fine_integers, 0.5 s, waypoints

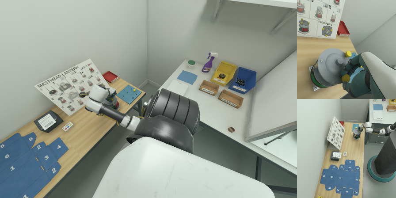R 429 -363 970, 0 0 -100, 45 -89 0, 10, tips 7 34 123, 23 56 123, 5 62 125, -10 40 59, -21 39 54. Base. Head -69 54. Camera 18 -71 1553, 22 -55 -81, -93 -37 0
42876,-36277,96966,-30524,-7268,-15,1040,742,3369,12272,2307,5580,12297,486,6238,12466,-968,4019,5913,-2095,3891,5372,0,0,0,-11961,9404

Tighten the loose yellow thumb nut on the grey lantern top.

42764,-36541,97067,-31159,-3459,-49,0,2027,6108,11144,2168,4955,12088,585,4761,11866,-1065,4214,5624,-2095,3991,5172,2,-9,-5,-11948,9396
